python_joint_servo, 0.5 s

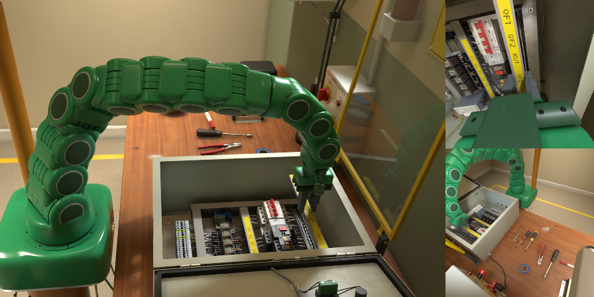R joints -35 12 30 14 -47 25 -84, 718 -31 176, 0 0 -100, 100 1 0, 24. Camera 322 -928 1007, 13 81 -57, 99 -13 5
arm.servo_j([-0.611, 0.203, 0.520, 0.253, -0.827, 0.434, -1.461])
arm.gripper.move(0.024)

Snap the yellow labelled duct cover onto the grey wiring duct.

arm.servo_j([-0.561, 0.228, 0.504, 0.261, -0.770, 0.406, -1.485])
arm.gripper.move(0.000)
